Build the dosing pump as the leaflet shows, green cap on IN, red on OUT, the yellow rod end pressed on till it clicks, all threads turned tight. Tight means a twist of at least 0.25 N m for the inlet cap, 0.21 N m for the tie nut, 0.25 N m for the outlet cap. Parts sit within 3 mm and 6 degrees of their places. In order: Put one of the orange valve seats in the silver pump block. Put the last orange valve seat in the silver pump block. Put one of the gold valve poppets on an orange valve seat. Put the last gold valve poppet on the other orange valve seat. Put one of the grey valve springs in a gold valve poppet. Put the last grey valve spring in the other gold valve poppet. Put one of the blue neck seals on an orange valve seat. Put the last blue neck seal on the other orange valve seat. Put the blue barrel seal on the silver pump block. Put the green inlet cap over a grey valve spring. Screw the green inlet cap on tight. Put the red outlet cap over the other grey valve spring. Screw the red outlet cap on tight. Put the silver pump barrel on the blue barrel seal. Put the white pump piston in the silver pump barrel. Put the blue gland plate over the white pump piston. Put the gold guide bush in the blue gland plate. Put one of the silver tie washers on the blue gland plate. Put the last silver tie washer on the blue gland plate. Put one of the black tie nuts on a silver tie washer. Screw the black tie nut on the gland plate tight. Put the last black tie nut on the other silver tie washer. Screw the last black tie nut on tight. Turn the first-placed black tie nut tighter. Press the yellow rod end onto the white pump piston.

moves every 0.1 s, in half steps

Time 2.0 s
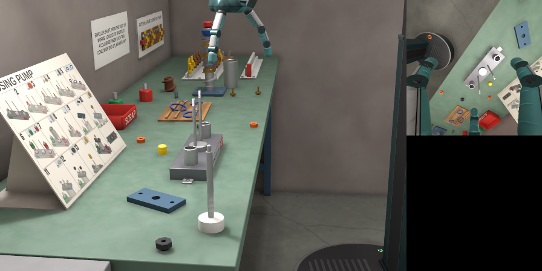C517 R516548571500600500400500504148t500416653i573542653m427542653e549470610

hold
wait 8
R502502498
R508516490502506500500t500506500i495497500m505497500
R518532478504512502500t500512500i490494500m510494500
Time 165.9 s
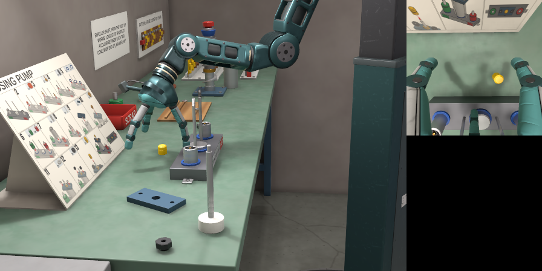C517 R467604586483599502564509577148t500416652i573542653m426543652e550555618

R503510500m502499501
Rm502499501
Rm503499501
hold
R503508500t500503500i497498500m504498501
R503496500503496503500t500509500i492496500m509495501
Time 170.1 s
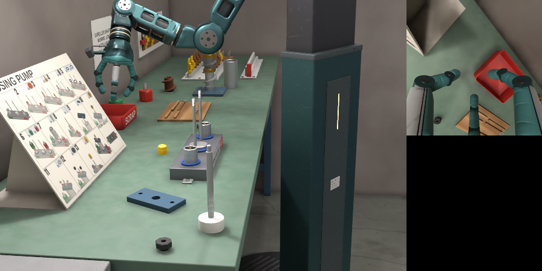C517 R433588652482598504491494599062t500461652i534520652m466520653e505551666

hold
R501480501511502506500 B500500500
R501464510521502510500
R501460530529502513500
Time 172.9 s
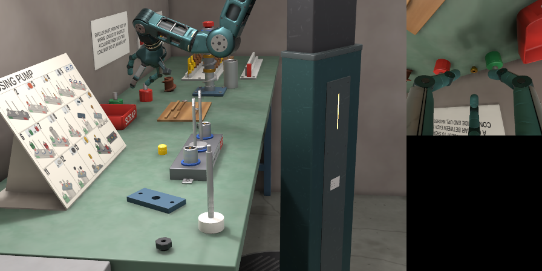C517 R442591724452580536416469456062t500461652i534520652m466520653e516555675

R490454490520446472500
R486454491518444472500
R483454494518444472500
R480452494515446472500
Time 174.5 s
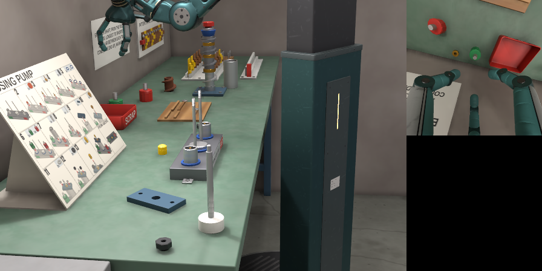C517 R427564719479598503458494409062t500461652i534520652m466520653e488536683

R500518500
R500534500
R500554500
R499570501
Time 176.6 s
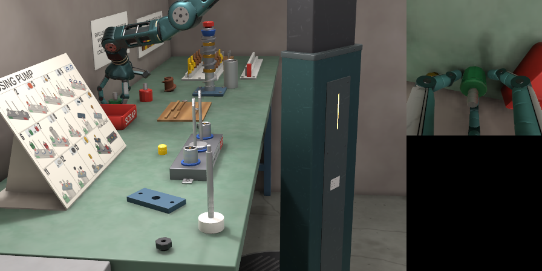C517 R422612720479598503458494409056t500464652i532519653m469518653e487535683

Rt500505500i495497500m504497500
Rt500505500i495497500m504497500
Rt500505500i496497500m504497500
Rt500505500i495497500m504497500
Rt500503499i495497498m504497498
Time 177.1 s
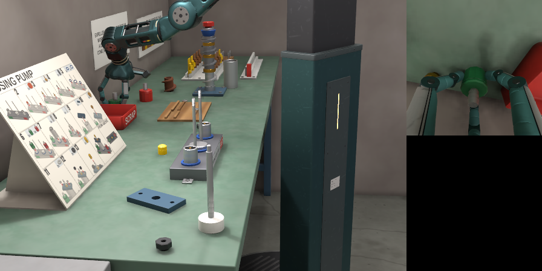C517 R422612720479598504458494409047t500469653i528516653m472516653e487535683

Rt500509496i488493495m512493495
Rt500515494i481489491m519489491
Rt500516494i480489491m519489491
hold
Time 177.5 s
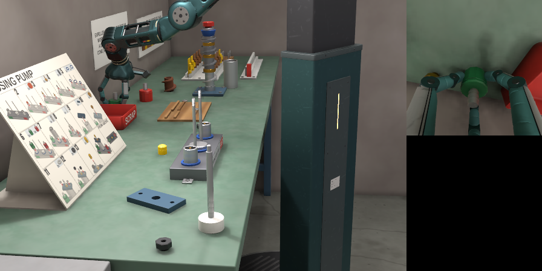C517 R422612720479598503458494409044t500470652i526515652m474515652e487535683

hold
Rm518490493
R500496500
R503486500501502501500
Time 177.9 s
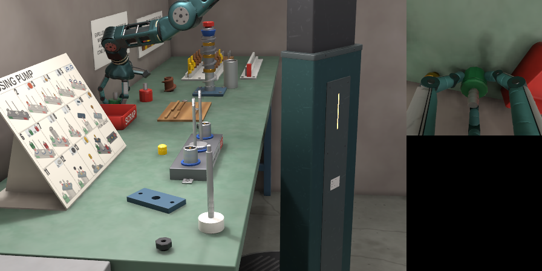C517 R422611720479598504458494409043t500470652i526515652m474515652e487535683

R507476504504504502500
R508478512511512503500
R508486520515522505500
R508490526518526508500
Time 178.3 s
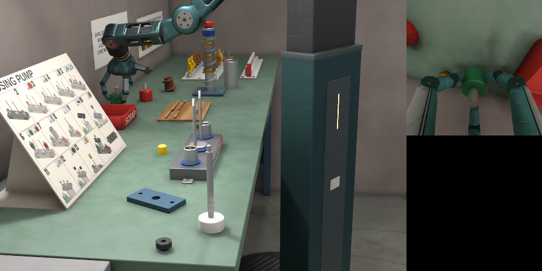C517 R424607723477596515448501415043t500470652i526515652m474515652e490538681

R509488530522528509500
R509486530524528510500
R509482530525528512500
R512480530525526512500
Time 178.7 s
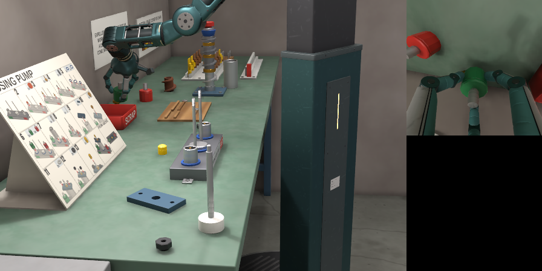C517 R426604730475590537431510428043t500470652i526515652m474515652e490539680

R511478529525526515500
R511474529524526516500
R512472527524524516500
R512472527525522518500
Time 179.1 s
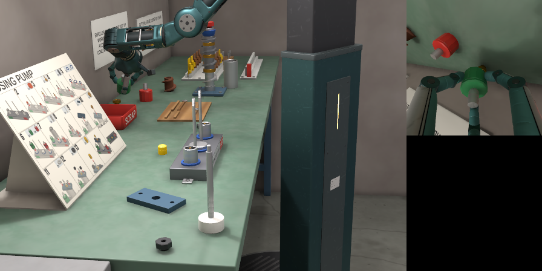C517 R429598737473578557418512445043t500470652i526515652m474515652e492540679

R514470526525522518500
R515468524525524518500
R515468522525522520500
R514466520524522522500
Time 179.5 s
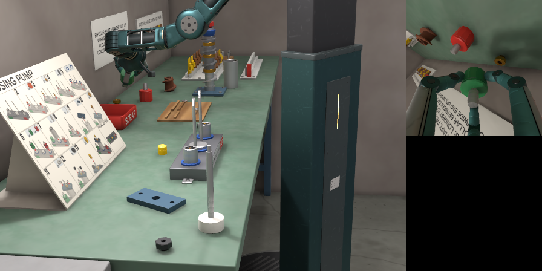C517 R432591743474562574408508461043t500470652i527515652m474515652e493541678

R515466519524520522500
R518466519522520523500
R519468515521520525500
R521466513521520525500
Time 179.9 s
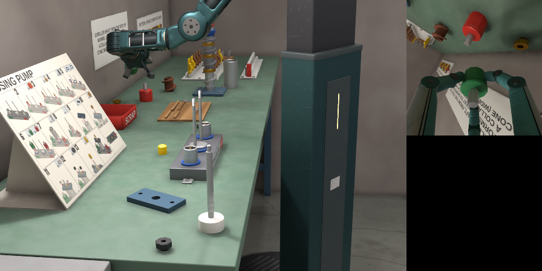C517 R436583747477544587403496476043t500470652i527515652m474515652e494543677

R521468510519520526500
R520470509518520527500
R520472506516520529500
R518474502513520531500
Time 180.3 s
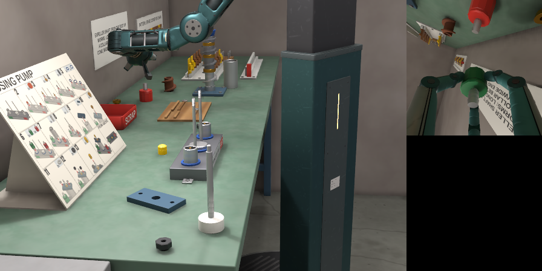C517 R440576749483528595403477489043t500470652i526515652m474515652e496544677

R517478498511518531500
R513480493506516533500
R510484490505516534500
R505486485503514535500
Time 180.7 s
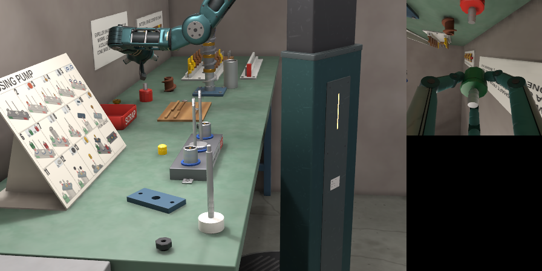C517 R443571747489519598411454499043t500470652i526515652m474515652e497545676

R500490480501512535500
R495492474496510537500
R489492469493508537500
R484490460493506537500
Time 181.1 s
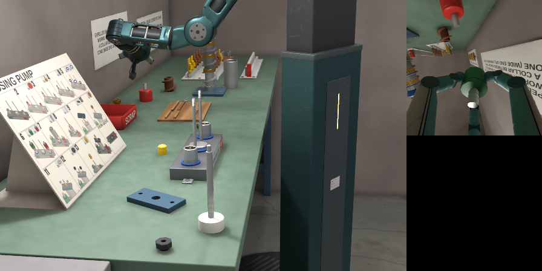C517 R441570741491519598427432507043t500470652i526515652m474515652e499546674

R480492456492506538500
R476492448491504537500
R474490444489502535500
R472490436488500536500
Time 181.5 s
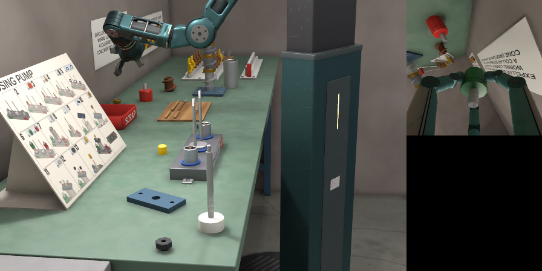C517 R436568729488524596449415514043t500470652i526515652m474515652e499547670

R473490437488500534500
R484492460492500521500
R493496487
hold
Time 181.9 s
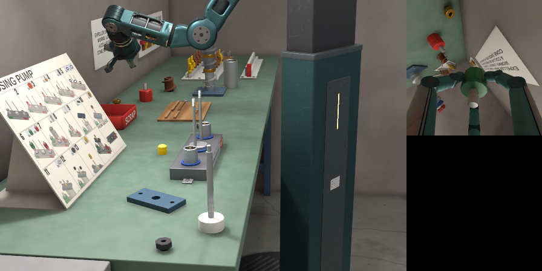C517 R433567722485526595460410518043t500470652i526515652m474515652e500548667

hold
hold
hold
R488492464494500514500
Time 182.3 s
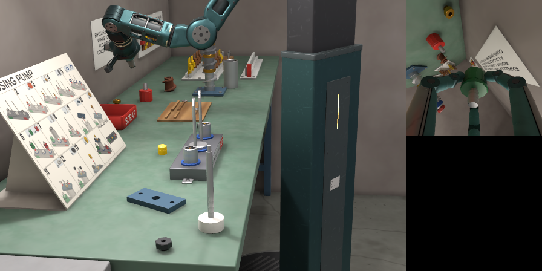C517 R433567722484526595461410519043t500470652i526515652m474515652e500548667

R479486429487500529500
R475484410484500535500
R477486406482500534500
R480484400478500532500
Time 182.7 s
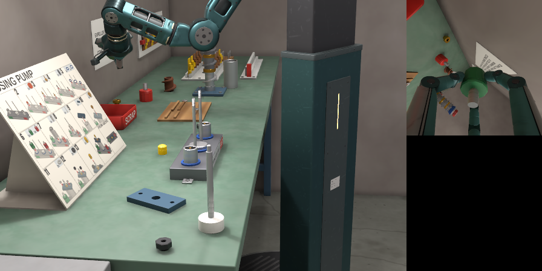C517 R427563702477534591485406531043t500470652i526515652m474515652e500548661

R484484396477498531500
R490486394477498528500
R494488392475498526500
R498488391474496525500
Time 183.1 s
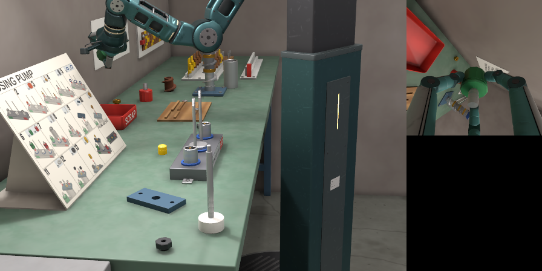C517 R425561678467544584504412548043t500470652i526515652m474515652e502548654

R504490391473496521500
R510492391473496518500
R514492393473496515500
R518494394473496512500i482488491m517489493
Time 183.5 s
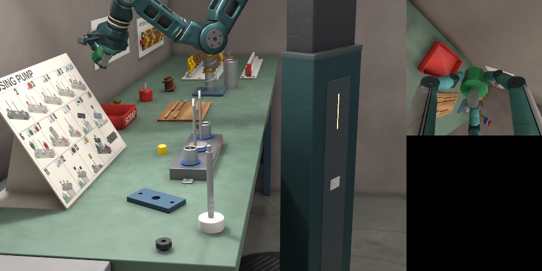C517 R427559654459555572513425565043t500470652i526515652m474515652e504548647

R522496393471496511500i482488491
R527498395470494506500i482488492
R532498398472494505500i482488492
R536498399472494502500i482488492
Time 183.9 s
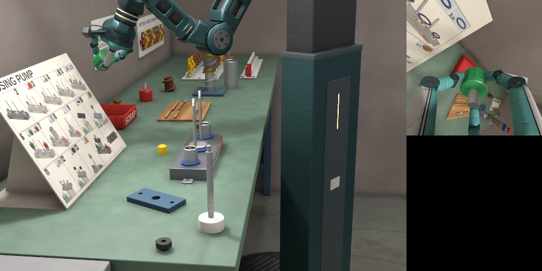C517 R433559630453567557513441580043t500470652i526515652m474515652e507548641

R539500399472492499500i482488492m517489493
R543502401473492498500i482488492m517489493
R549504404475492494500i482488492m517489493
R553506405475492491500i482488492m517489493
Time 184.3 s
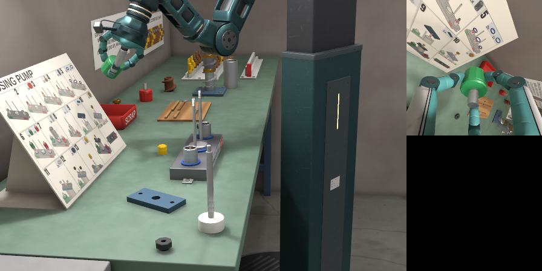C517 R443560608452578540507458590043t500470652i526515652m474515652e511548635

R555506407475492491500i482488492m517489493
R559508411478492488500i482488492m517489493
R561512414478490485500i482488492m517489493
R564516417481490483500i482488492m517489493
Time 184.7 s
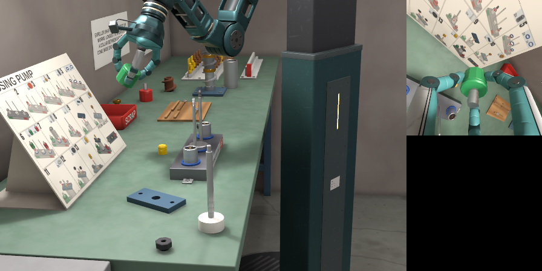C517 R456563588458588523497474596043t500470652i526515652m474515652e515548630

R568518418481490480500i482488492m517489493
R571522421484492477500i482488492m517489493
R573528425486492474500i482488492m517489493
R571536430488490470500i482488492m517489493
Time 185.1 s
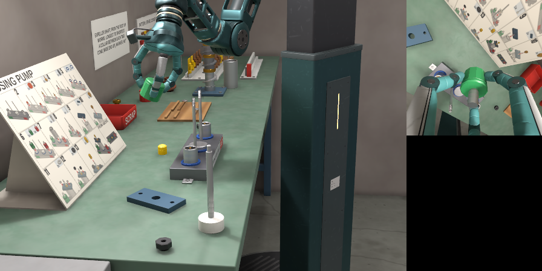C517 R472569571474596511487486598043t500470652i526515652m474515652e518547626

R569546437488492467500i482488492m517489493
R563556448492494463500i482488492m517489493
R556564460497496462500i482488492m517489493
R543568473498500463500i482488492m517489493
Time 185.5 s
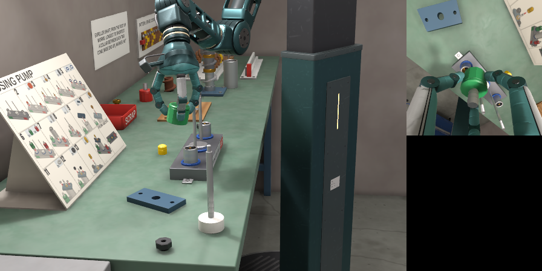C517 R486581560500600506481494598043t500470652i526515652m474515652e518546624

R530566485499504467500i482488492m517489493
R514554495501504477500i482488492m517489493
R506540500500502489500i482488492m517489493
R501522501500500494500i482488492m517489493
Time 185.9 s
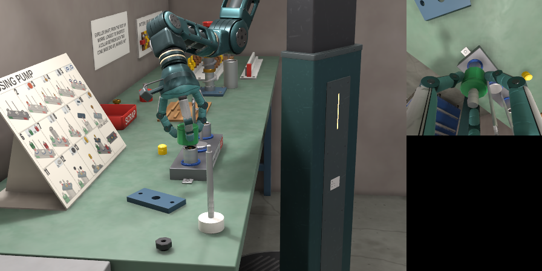C517 R490592558515599507482496598043t500470652i526515652m474515652e517546624

Ri482488492m517489493
Ri482488492m517489493
R501500501i482488492m517489493
Ri482488492m517489493
R504500502i482488492m517489493
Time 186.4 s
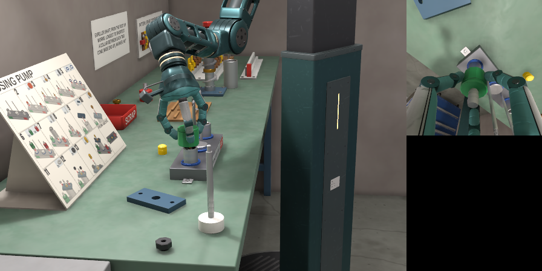C517 R490592559515599507482496598043t500470652i526515652m474515652e517546624

R507498502i482488492m517489493
R506498503i482488492m517489493
Ri482488492m517489493
R500500500i482488492m517489493
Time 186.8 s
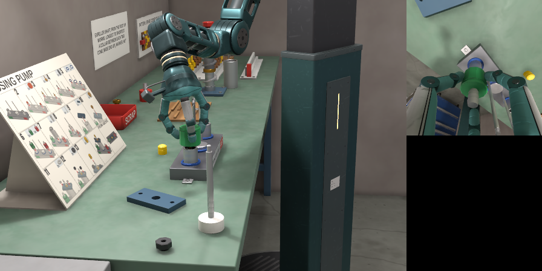C517 R491592559515599507482496598043t500470652i526515652m474515652e517546625

R500500500i482488492m517489493
Ri482488492m517489493
R500502500i482488492m517489493
R500504500i482488492m517489493
R500508500i482488492m517489493
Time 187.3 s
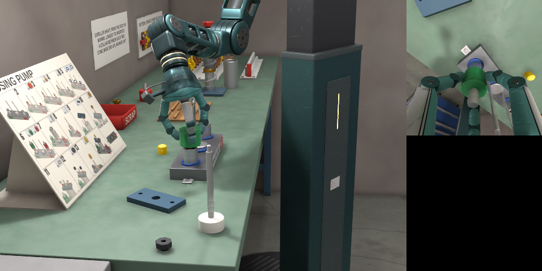C517 R491593559515599507482496598043t500470652i526515652m474515652e518546625

R500512500i482488492m517489493
R500516500i482488492m517489493
R500518500i482488492m517489493
R500524500t500516494i482488492m517489493
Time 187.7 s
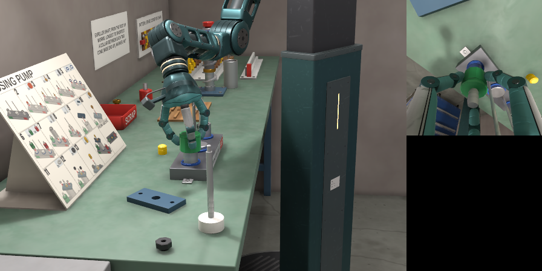C517 R491597559515599507482496598043t500470652i526515652m474515652e518546625

R500530500i482488492m517489493
R500528500i482488492m517489493
R500520500i482487492m517489493
R499510501i482487492m517489493
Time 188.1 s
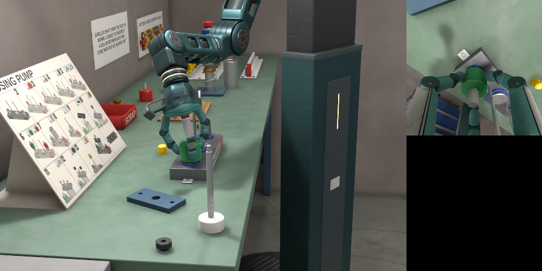C517 R491602559516599507482496598043t500470652i526515652m474515652e518547625

Ri482487492m517489493
R500502500i482487492m517489493
Ri482487492m517489493
Rt500512495i486490494m513491495
Rt500504499i495497499m504497499
Rt500499500i501500500m499500500
R500500500t500499500
Rt500498500i501501500m499501500
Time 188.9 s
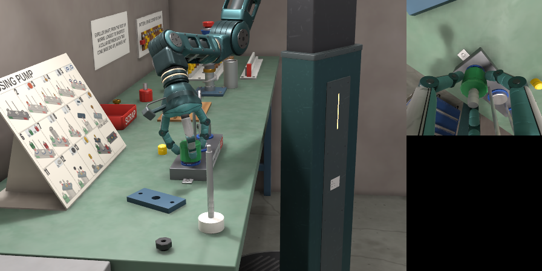C517 R491602559515599507482496598047t500468652i528516652m472516652e518547625

Rt500498500i502501500m498501500
Rt500494500i505503500m495503500
Rt500490500i509505500m491505500
Rt500491500
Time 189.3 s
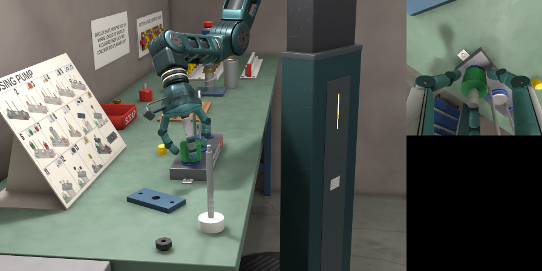C517 R491602559515599507482496598062t500460652i534520653m466520652e518547625

hold
hold
hold
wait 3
R499500501503500506500
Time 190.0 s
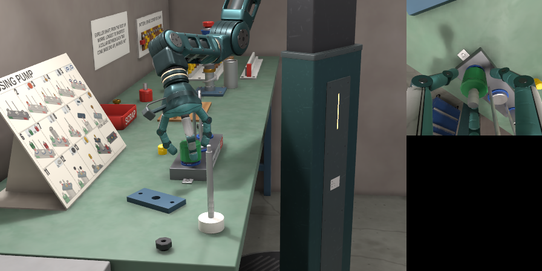C517 R490602559515599507482496598069t500457652i537522652m463521652e518547625

R496500501507500510500
R496500501510500510500
R496500501510498510500
R497500500510498513500
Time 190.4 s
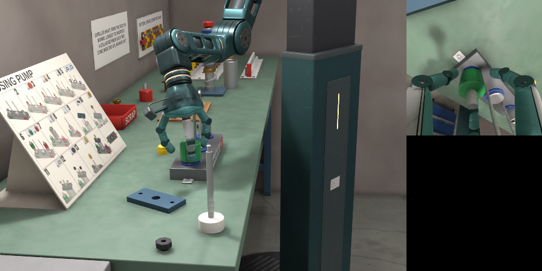C517 R489602560507599514482488598069t500457652i537522652m463521652e519546624

R499500493508500512500
R512500458506500506500
R530500433
R545500471
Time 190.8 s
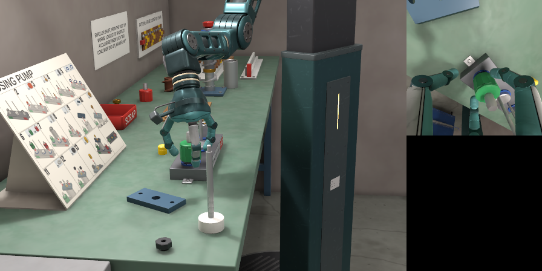C517 R493602551503598517482483597069t500457652i537522652m463521652e520542616

R547500532
R534500576
R518502585i490494499
R474500536i486492499
